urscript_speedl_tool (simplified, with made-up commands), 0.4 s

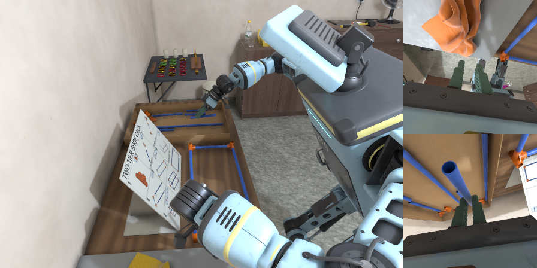R -39 648 1150, -65 75 -9, 1 -11 -99, 11. L 67 600 380, 49 87 3, -4 -1 100, 22. Base. Camera 770, -2 55 83, 100 3 0

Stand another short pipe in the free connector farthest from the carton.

right: speedl(in_tool([0.085, 0.217, -0.033, -0.21, 0.35, 0.43]), a=5)
right: rq_move(255)
left: speedl(in_tool([0.000, 0.000, 0.000, 0.00, 0.00, 0.00]), a=5)
left: rq_move(204)
set_base([0.000, 0.000, 0.000])
